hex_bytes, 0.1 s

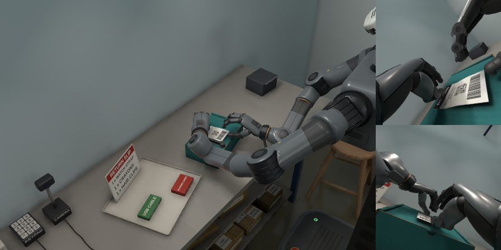R 124 1049 1215, -81 52 27, -42 -83 36, 28, tips 17 24 123, 26 69 124, 6 69 124, -15 69 121. L 27 1065 1275, 2 74 67, -3 67 -74, 14, tips 16 -32 123, 25 -62 124, 6 -62 125, -14 -62 121. Camera 1165, -3 64 77, 100 4 0

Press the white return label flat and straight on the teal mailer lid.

8017E47CF800800800B4E800800800800800800800800800800800800800800800800800800B4D810802801800800800800800800800800800
